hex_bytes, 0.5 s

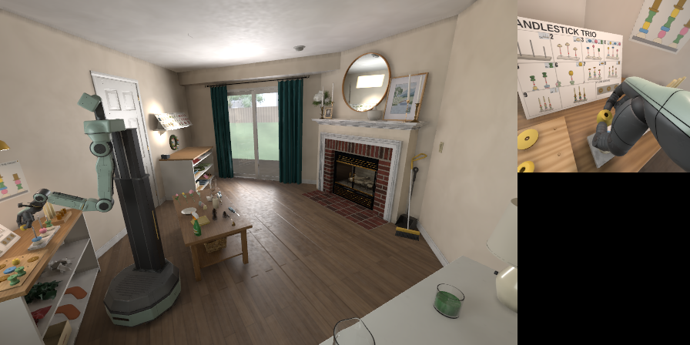R -1570 692 1250, -12 94 -31, -94 0 35, 14, tips 23 33 129, 24 78 131, 8 54 76, -14 51 67. Base. Camera 853, -1 29 96, 100 4 0

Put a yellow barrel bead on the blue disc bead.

6898356F07C08038A1FFF800800800800800800800800800800800800800800800
